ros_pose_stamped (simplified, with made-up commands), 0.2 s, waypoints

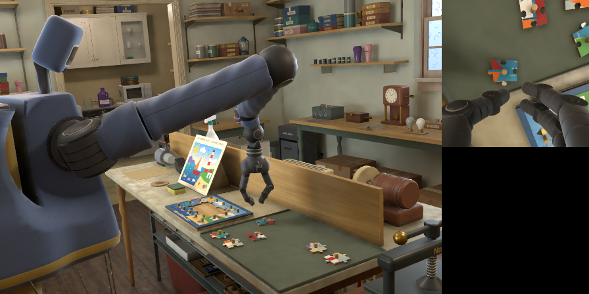R 762 -120 98, -2 1 -100, -83 56 2, 17, tips 0 -20 176, 15 19 178, -15 18 178. Base. Camera -373 -1386 656, 60 78 -20, 78 -62 -8
pose: {position: {x: 0.7625, y: -0.1201, z: 0.0980}, orientation: {x: 0.468, y: -0.884, z: -0.011, w: 0.005}}
gripper: {position: 0.0165}
thumb: {thumb_x: 0.0000, thumb_y: -0.0204, thumb_z: 0.1763}
index: {index_x: 0.0152, index_y: 0.0190, index_z: 0.1778}
middle: {middle_x: -0.0152, middle_y: 0.0182, middle_z: 0.1777}
base: {forward: 0.0000, left: 0.0000, turn_left: 0.000}

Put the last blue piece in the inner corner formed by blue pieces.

pose: {position: {x: 0.7718, y: -0.1449, z: 0.0724}, orientation: {x: 0.476, y: -0.880, z: -0.008, w: 0.001}}
gripper: {position: 0.0167}
thumb: {thumb_x: 0.0000, thumb_y: -0.0199, thumb_z: 0.1764}
index: {index_x: 0.0152, index_y: 0.0192, index_z: 0.1774}
middle: {middle_x: -0.0152, middle_y: 0.0179, middle_z: 0.1774}
base: {forward: 0.0001, left: 0.0000, turn_left: 0.000}
